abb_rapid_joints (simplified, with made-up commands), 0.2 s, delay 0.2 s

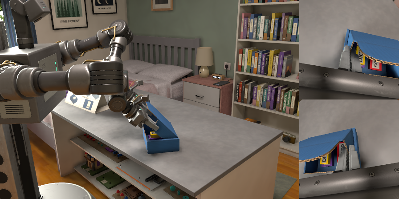R joints 97 20 -109 119 -61 -49 -8, 576 -80 735, 71 22 -67, 21 -97 -10, 3. L joints 111 -5 -129 119 -74 -37 42, 555 93 735, 73 8 -68, 11 -99 -1, 1. Torso joints 506. Base. Camera 564 -1148 1209, -1 95 -31, 100 0 -3
T_ROB_R: MoveAbsJ [96.6,20.2,-109.2,118.8,-60.7,-49.5,-8.1], v10, fine, tool0;
T_ROB_R: g_MoveTo 3.4;
T_ROB_L: MoveAbsJ [111.4,-5.1,-129.4,118.7,-74.2,-36.8,42.3], v10, fine, tool0;
T_ROB_L: g_MoveTo 1.4;
Set_torso [505.7];
Set_base [0.0,0.0,0.0];

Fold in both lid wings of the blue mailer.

T_ROB_R: MoveAbsJ [96.0,21.2,-108.7,118.7,-58.6,-49.0,-10.5], v20, fine, tool0;
T_ROB_R: g_MoveTo 22.3;
T_ROB_L: MoveAbsJ [111.3,-4.5,-129.2,118.3,-73.5,-36.6,41.1], v20, fine, tool0;
T_ROB_L: g_MoveTo 0.0;
